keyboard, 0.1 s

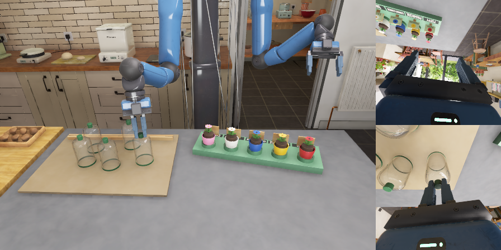R -184 461 753, 5 97 -25, 98 0 18, 18. L 512 326 947, -18 67 -72, 97 0 -24, 94. Base. Camera 1487, -2 50 87, 100 4 0

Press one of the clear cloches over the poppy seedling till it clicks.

R> d14 r9 s1 x9
